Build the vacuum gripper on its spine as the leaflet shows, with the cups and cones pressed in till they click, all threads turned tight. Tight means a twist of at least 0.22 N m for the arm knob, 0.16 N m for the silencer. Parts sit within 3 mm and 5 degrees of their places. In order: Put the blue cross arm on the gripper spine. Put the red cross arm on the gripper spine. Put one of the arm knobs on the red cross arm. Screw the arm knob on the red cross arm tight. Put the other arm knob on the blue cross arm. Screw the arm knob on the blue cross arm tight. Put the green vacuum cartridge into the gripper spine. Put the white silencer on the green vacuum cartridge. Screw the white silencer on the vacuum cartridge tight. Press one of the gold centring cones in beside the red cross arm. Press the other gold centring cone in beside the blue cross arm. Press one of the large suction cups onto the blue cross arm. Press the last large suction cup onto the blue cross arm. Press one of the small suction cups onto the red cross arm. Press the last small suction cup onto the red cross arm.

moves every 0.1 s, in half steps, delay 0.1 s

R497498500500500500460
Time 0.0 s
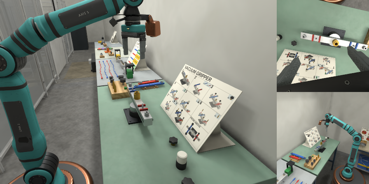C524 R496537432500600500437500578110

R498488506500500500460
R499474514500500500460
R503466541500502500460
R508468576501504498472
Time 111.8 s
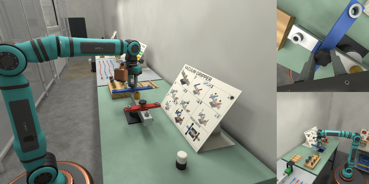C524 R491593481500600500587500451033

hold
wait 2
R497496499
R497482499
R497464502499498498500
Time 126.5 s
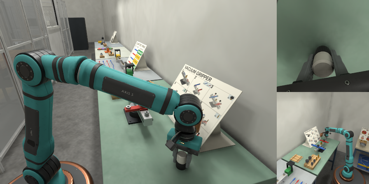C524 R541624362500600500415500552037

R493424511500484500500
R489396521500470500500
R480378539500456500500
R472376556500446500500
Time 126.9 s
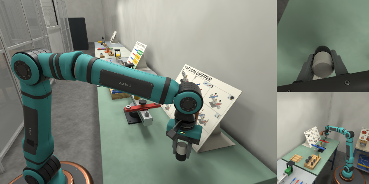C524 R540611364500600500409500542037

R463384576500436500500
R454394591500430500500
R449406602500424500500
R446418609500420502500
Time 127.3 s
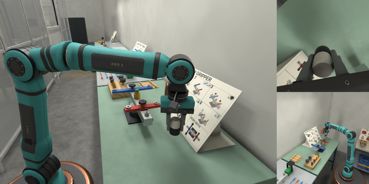C524 R534592377501600499400501506037

R444430614502416502500
R441438620502414502500
R440448623502412500500
R437454628500412500500
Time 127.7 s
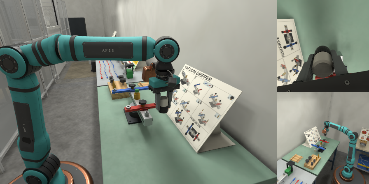C524 R525580397500600500409500458037

R438462630502414501500
R437468630502416501500
R437476630501420501500
R437482632501422502500
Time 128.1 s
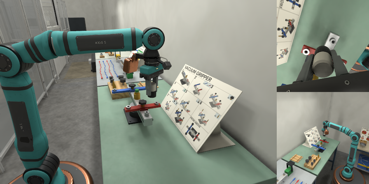C524 R515574418500600500441500419037

R436492633500428500500
R436500634500434500500
R439516626502444499500
R446528611502454501500
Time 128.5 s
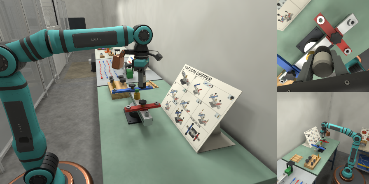C524 R504573440500600499480499402037

R460540578502468502500
R476544545
R491532518
R496516506
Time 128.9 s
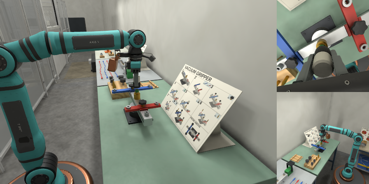C524 R498579453500600500497500400037

R498504502
hold
hold
hold
hold
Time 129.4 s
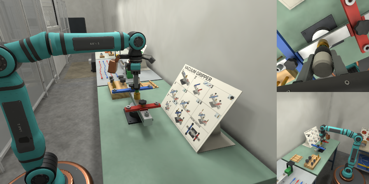C524 R498581454500600500497500400037

hold
R498498498
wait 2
R498500498
R498502498
R498506498
R498508498
R498512500
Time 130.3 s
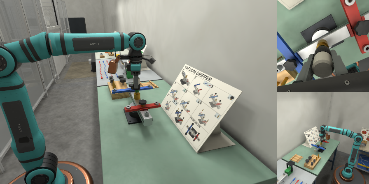C524 R498582453500600500497500400037

R498512500
R498512500
R498512500
R498512498
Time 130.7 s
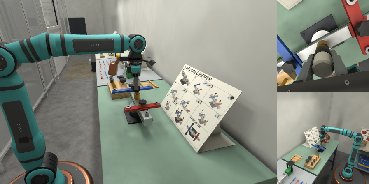C524 R498584453500600500497500400037

R498512500
R498512500
R498510500
hold
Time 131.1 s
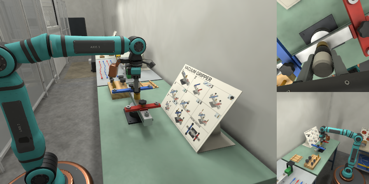C524 R498587453500600500497500400037

R498502498
hold
hold
R498502498500544500500
R498502498500588500500
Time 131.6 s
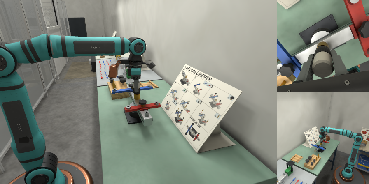C524 R498587453500600500497500400037

R498502498500624500500
R498502498500634500500
R497502499500636500500
R497502500500638500500
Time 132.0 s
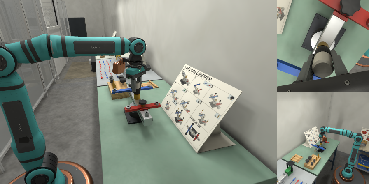C524 R498587454500600500435500424037

R499502499500638500500
R498502499500638500500
R498502499500636500500
R498502498500636500500
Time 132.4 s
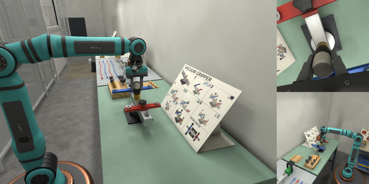C524 R499587454500600500400500495037

R498502498500636500500
R498502499500638500500
R499502498500638500500
R499502498500636500500
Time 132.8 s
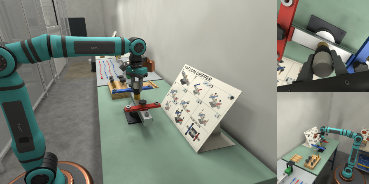C524 R499587454500600500426500568037

R497502497500636500500
R497502498500636500500
R497502497500638500500
R496502498500638500500
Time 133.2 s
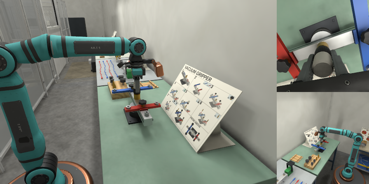C524 R499588453500600500497500600037

R496502498500638500500
R498502499500636500500
R496502497500636500500
R496502498500636500500
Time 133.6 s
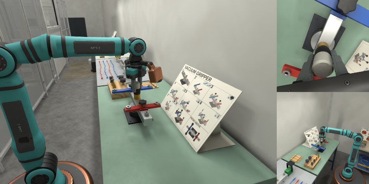C524 R499588453500600500570500572037

R496502499500638500500
R496502498500638500500
R496502499500638500500
R496502500500636500500
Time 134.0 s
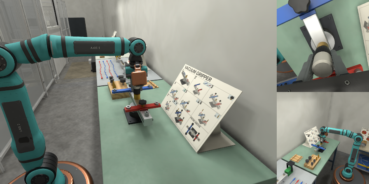C524 R499588453500600500600500499037

R496500500500636500500
R496500499500630500500
R497500499500592500500
R497500500500550500500
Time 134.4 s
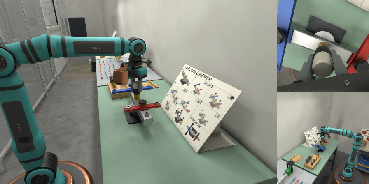C524 R498588453500600500571500429037

hold
hold
hold
R496500499500500500512
hold
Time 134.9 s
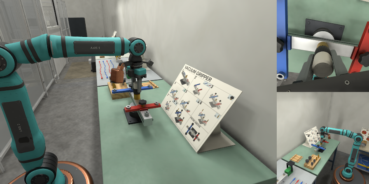C524 R498588453500600500561500421037

hold
R498498499
R498498499500492500500
R498498499500456500500
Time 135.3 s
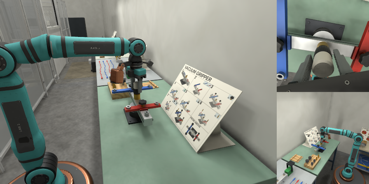C524 R498588453500600500561500421049

R498498499500412500500
R498498499500378500500
R500498500500364500500
R498498501500362500500
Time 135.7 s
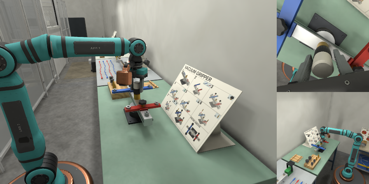C524 R498588453500600500592500460049

R498498501502362499500
R498498500500362498500
R498496500500362498500
R498496499501362498500
